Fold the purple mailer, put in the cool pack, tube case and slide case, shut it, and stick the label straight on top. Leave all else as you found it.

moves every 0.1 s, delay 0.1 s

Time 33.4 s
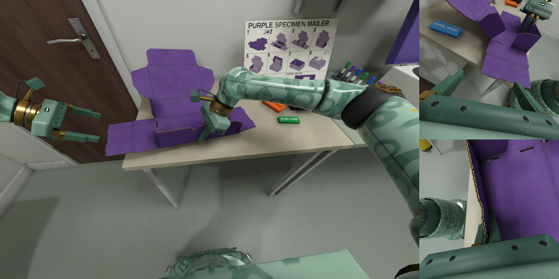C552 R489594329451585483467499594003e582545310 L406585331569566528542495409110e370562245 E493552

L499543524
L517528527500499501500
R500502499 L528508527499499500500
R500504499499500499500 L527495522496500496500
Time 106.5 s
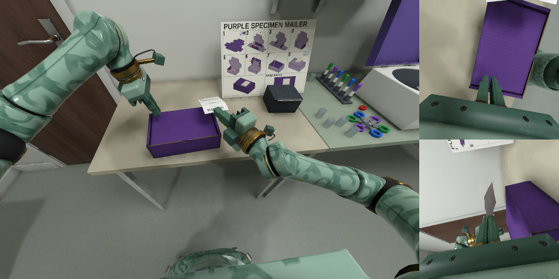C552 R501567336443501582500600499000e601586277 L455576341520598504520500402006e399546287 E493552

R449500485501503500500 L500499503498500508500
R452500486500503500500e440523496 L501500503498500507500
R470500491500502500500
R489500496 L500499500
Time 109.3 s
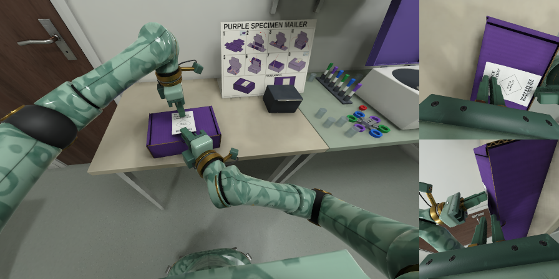C552 R479578323446515583503599484011e573600275 L474583347507600502520500402006e420546296 E493552

R505496485501494501500 L502491489
R503496492502488502500 L504495479
R503497498502484503500 L504504479
R502498500501482503500 L501511489
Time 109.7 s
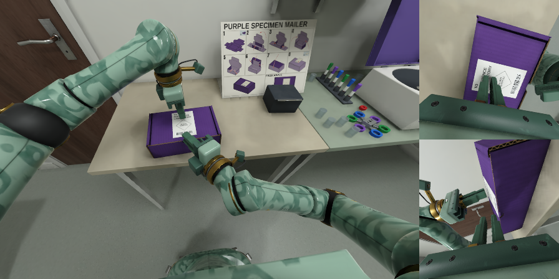C552 R481576318436512576503599487011e580599274 L475582342507600502520500402006e417545296 E493552

R502498500501481503500 L500510497e501510498
R503498499502481503500
R505498500501481503500e533467513 L500500499
R509498502500482502500e533459517 L501493497
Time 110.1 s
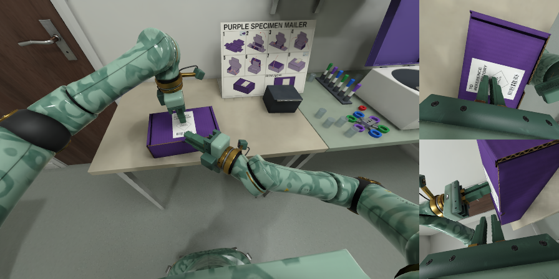C552 R482576318418508557502599490011e595589278 L475584340507600502520501402006e416547295 E493552

R513497504500482502500e532453516 L502491490
R515496503500481502500e527455511 L504495480
R516497503499481501500e521464506 L504505479
R516497504499482501500 L502511489
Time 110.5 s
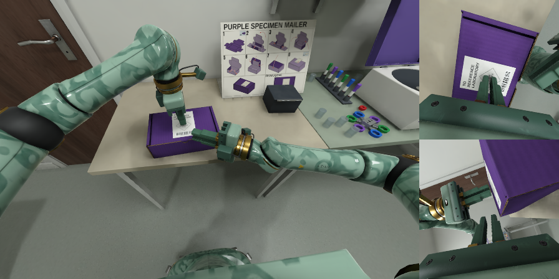C552 R487574320406505533502599490011e608571284 L476582335507600502520500402006e414546295 E493552

R524496507499484501500 L500510497
R536493511498488501500
R545491514497491501500 L500500499
R547490515497491500500 L501493497
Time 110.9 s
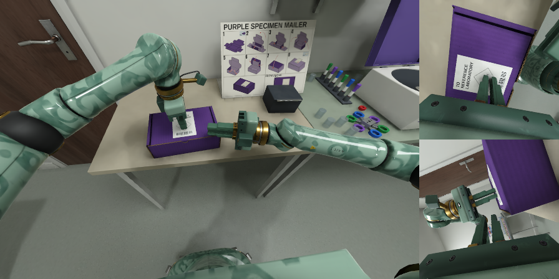C552 R500572324401504513502599488011e615562282 L476584333507600502520501402006e413548294 E493552

R547490515497491500500e509510480 L502491490
R547490515497492501500e503519482 L504496480
R537493511498494501500e499518488 L504505479
R518496506e498510495 L503510489
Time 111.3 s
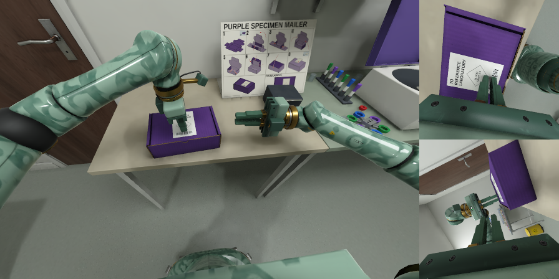C552 R520567330400504501504599483011e620565273 L477582328507600502520500402006e411545294 E493552

Re498504499 L500509497
R499500499500500500500
hold
hold
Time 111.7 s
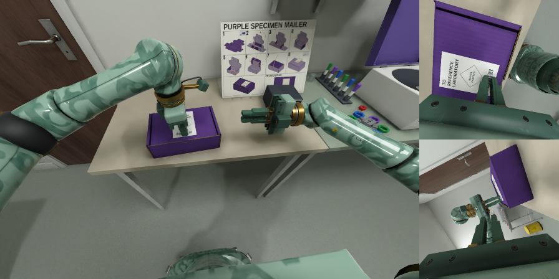C552 R522567331400504500504598483011e620567272 L478584326507600502520501402006e411547293 E493552

hold
R499499500500500500539 L492488498499500500540
L483474496500500498540
L470471494501500495524
R500499499 L461479492501500493500e460500479
